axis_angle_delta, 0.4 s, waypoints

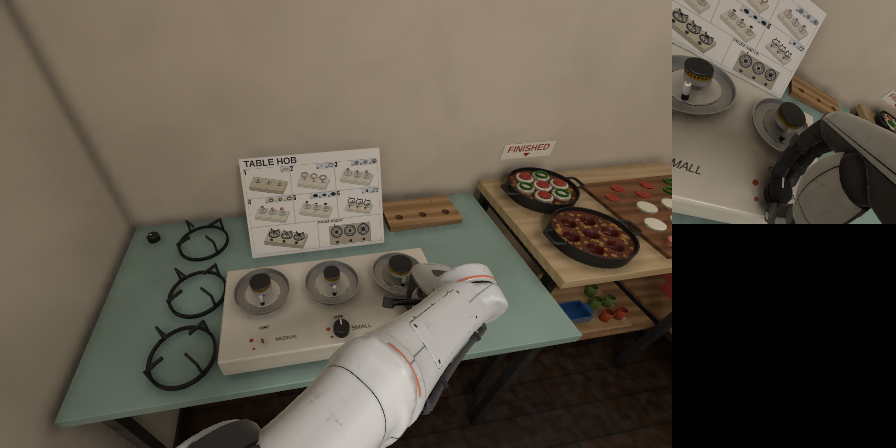R 387 -293 99, 0 1 -100, 95 -31 0, 31, tips 20 40 177, 34 93 179, 8 93 178, -15 61 79, -31 59 72. Base. Camera 9 -21 762, 73 -15 -67, -21 -98 0

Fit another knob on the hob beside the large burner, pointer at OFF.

position: 0.0 0.0 0.1; gripper: 4.4; thumb: 0.1 -0.8 0.0; index: 0.0 0.7 0.0; middle: 0.0 0.7 0.0; ring: 0.0 -0.2 0.5; little: 0.1 -0.2 0.4
base: 0.0 0.0 0.0
